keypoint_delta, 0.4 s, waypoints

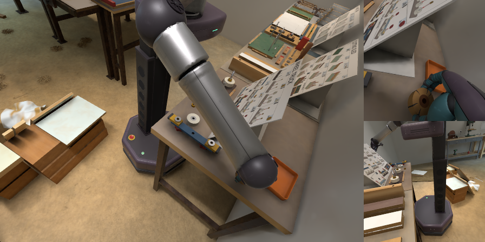R 302 522 211, 0 100 1, 88 0 48, 48, tips 16 14 124, 23 78 125, 7 77 125, -10 43 56, -22 42 51. Base. Camera 1412, 13 78 61, 99 -17 0

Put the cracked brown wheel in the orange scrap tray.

R618511503514499505488500492t501522496i499488498m500488497r500500500l500500500 B500500500
